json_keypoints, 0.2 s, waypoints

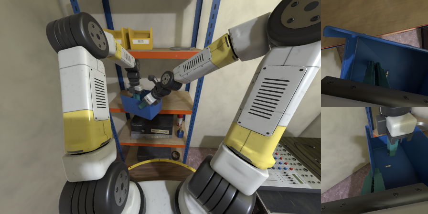R 505 104 146, 37 61 -70, 87 -49 3, 3. L 622 155 94, 1 0 -100, -49 -87 0, 6. Camera -45 -1 476, 85 -1 -52, -1 -100 0
{"right": {"points": [459.6, 30.8, 229.8, 494.7, 109.9, 146.0, 514.5, 98.7, 146.8]}, "left": {"points": [620.4, 155.1, 213.7, 615.7, 143.4, 93.7, 628.3, 165.8, 93.8]}}

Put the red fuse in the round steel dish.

{"right": {"points": [459.1, 31.0, 229.6, 495.8, 109.4, 145.9, 513.5, 99.4, 146.8]}, "left": {"points": [622.3, 168.1, 253.3, 626.0, 153.1, 133.6, 638.4, 175.7, 133.9]}}
